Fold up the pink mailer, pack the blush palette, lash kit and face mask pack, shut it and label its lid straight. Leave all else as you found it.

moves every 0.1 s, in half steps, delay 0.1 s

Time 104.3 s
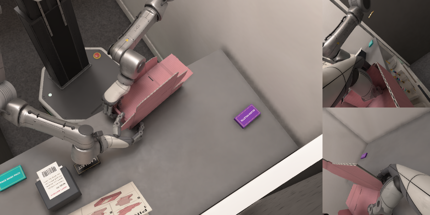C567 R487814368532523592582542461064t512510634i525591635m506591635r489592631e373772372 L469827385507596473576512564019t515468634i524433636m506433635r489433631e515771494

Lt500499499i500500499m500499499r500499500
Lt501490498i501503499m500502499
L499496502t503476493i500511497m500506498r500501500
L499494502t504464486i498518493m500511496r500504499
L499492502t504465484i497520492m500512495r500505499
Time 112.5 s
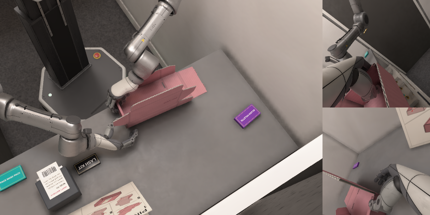C567 R482816363554523581569542442054t514520633i525591635m506591635r489592631e359774377 L472827390493595468588520542010t517461631i524435634m506434634r488433631e527758493

R506514507t499492500 L499500502501500498500t498497500i500503499m500502500r500502499
R508506506t499495500 L496500500502500494500t498492498i500506498m500504499r500503499
R503502503 L494500500503498493500t498490497i499507498m500504499
L494498500502500494500t500480492i498512496m500506498r501503499
L494498500502500494500t500479492r501503499
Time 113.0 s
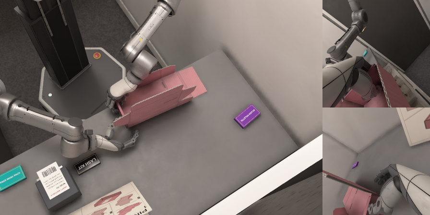C567 R483819364554523581570542442064t512511634i525591635m506591635r489592631e361775378 L472827390497595470589516543010t517462632i524436634m507435634r488434630e527758492

L494500500502500494500t500474488i498515494m500507497r500504499
L494500500502500494500t500473488i499515494m499507497
L496498500502500494500t500473488i499517494m499509497r500503499
L496498500502500494500t500473488r500503499
L497498501502500494500t500473487i497517493m500509497r500502500
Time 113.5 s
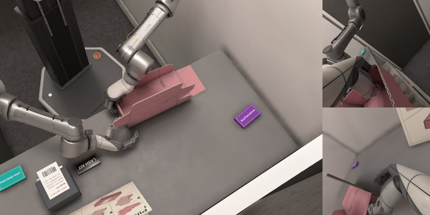C567 R483819364554523581570542442064t512510634i525591635m506591635r489592631e361775378 L471827389502596473590510543004t517458632i525439634m506438633r489437630e526758490

L497498501502500496500t500471487i497518493m500509497
L497498501501500498500t500471486m500509496
L499500502501500498500t500470486r500502500
Lt500470485
Lt500470485r500502499
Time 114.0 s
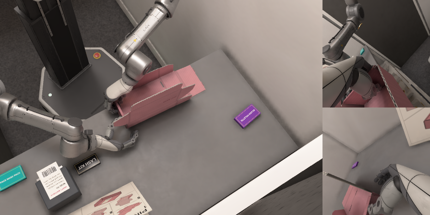C567 R483819364554523581570542442064t512510634i525591635m506591635r489592631e361775378 L470827389505597474590507544003t517459632i526440634m507439634r489438630e525758489

Lt500470485r500503499
Lt500470485
Lt500470485
Lt500470485
Lt499470485
Rt500501500 Lt499470485
Lt499470485
R499488502 Lt498477490i497513494m499506497r500502500
R496474498500498500500 Lt497482493i497510496m500505498r500501500
R500472504t500501501 Lt496485495i497508497m500504499
R506482516t500500501 Lt495488496i498507498m500503499
R512492524 L501500503t495489496i499506498m500502499
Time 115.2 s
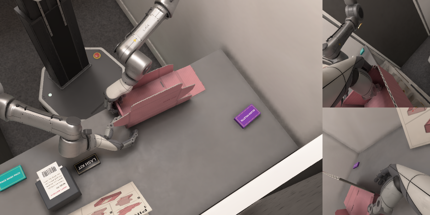C567 R483815364553523582570542442064t512511634i525591635m506591635r489592631e360774376 L470827389505597474590507543004t517460633i524440634m507439634r488439631e525758489

R513494527t500500499e504500500 Lt494490497i500505498
R510500522t500500499 Lt495491497
R504510512 Lt495491497i500504498m500502499
R500516504 L501502503t495492497i499504499
R499514502 L501504503t495492497m500501500
